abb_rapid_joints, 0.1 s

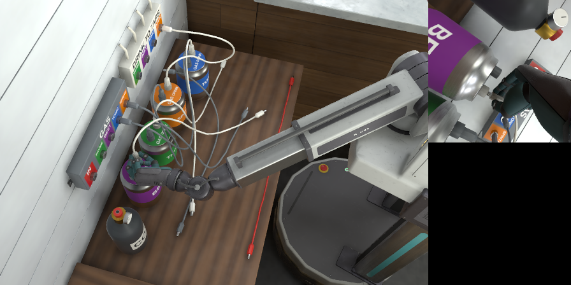R joints -52 73 184 -103 -44 26, 668 506 978, 88 -46 -10, 47 88 3, 11, tips 14 33 122, 24 58 122, 8 60 123, -8 28 65, -17 31 56. Torso joints 709. Base. Camera 150 905 2155, 26 -42 -87, -85 -53 0
MoveAbsJ [-51.8,72.6,184.3,-103.4,-43.9,26.4], vmax, fine, tool0;
g_MoveTo 11.0;
Set_thumb [13.8,32.7,122.1];
Set_index [23.8,57.9,121.9];
Set_middle [7.5,59.5,122.9];
Set_ring [-7.8,28.5,64.5];
Set_little [-16.7,31.2,56.3];
Set_torso [708.6];
Set_base [0.0,0.0,0.0];

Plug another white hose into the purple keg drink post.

MoveAbsJ [-51.7,72.6,184.5,-103.4,-43.8,26.4], vmax, fine, tool0;
g_MoveTo 0.0;
Set_thumb [18.8,55.7,112.1];
Set_index [21.5,48.9,119.5];
Set_middle [6.0,48.1,117.7];
Set_ring [-8.0,28.6,62.9];
Set_little [-16.2,31.2,57.1];
Set_base [0.1,0.0,0.0];
